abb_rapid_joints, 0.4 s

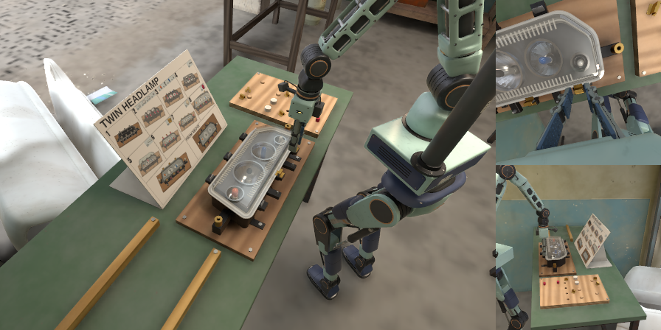R joints -56 22 7 124 -5 34 32, 216 343 95, 0 0 -100, 55 -84 0, 29. Torso joints 392. Base. Camera -310 866 765, 56 -37 -74, -49 -87 6
MoveAbsJ [-55.8,22.2,6.6,124.0,-4.6,34.1,32.4], vmax, fine, tool0;
g_MoveTo 29.3;
Set_torso [391.8];
Set_base [0.0,0.0,0.0];

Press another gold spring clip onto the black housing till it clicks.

MoveAbsJ [-52.6,18.6,8.0,122.9,-4.2,39.0,25.8], vmax, fine, tool0;
